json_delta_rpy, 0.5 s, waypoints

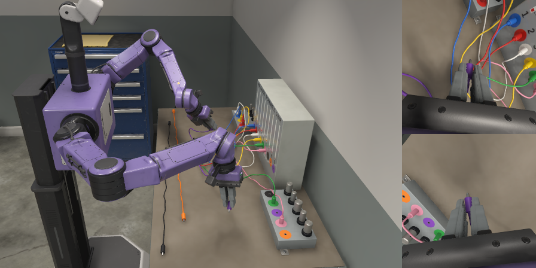R 551 -368 954, 15 -11 -98, -90 39 -18, 12. L 548 115 963, 59 27 -76, 73 -59 35, 12. Base. Camera 382 -1207 1684, 8 87 -50, 100 -8 2

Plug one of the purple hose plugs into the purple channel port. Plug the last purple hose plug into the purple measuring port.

{"right": {"position": {"x": 97.8, "y": 1.8, "z": 5.8}, "rotation": {"roll": 27.5, "pitch": -8.9, "yaw": -14.8}, "grip": 0.00}, "left": {"position": {"x": 87.7, "y": -201.0, "z": 7.3}, "rotation": {"roll": -8.9, "pitch": -13.3, "yaw": -25.8}, "grip": 0.00}, "base": {"forward": 0.2, "left": 0.0, "turn_left": 0.0}}
